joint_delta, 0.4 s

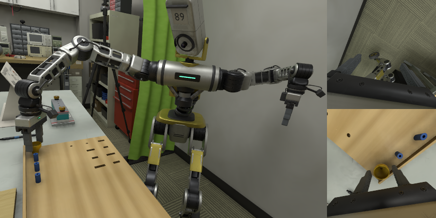R joints -54 121 15 73 -56 58 70, 432 -530 52, 0 -1 -100, 98 20 -1, 58. L joints 80 128 -64 133 -73 99 -112, 170 450 207, 0 0 -100, 87 -50 0, 110. Torso joints 314. Base. Camera 1013 -12 441, -95 -9 -30, -12 99 11

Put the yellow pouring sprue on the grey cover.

R500500500500500500500472
